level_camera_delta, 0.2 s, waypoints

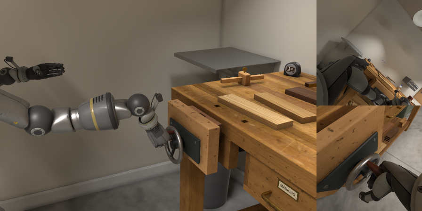R 13 532 1073, 5 66 75, 63 56 -54, 0, tips 12 11 104, 24 15 60, 6 31 54, -9 32 49, -18 31 46. L -431 331 1304, 79 -4 -61, -60 13 -79, 81, tips 13 10 103, 18 -89 104, 3 -89 105, -11 -90 102, -24 -88 86. Camera 1335, 0 35 94, 100 1 0

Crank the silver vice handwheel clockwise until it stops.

R517555461499500501501t500501500i500500497m500502496r500500500l500500500 L500500500500500500500
